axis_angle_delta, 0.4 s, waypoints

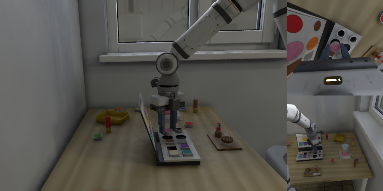R 506 -63 55, 0 0 -100, -79 -61 0, 35. Base. Camera 507 719 377, 10 -96 -25, -100 -9 -2

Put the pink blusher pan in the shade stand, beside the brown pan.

position: 0.1 -0.1 -1.3; gripper: 3.1
base: 0.0 0.0 0.0
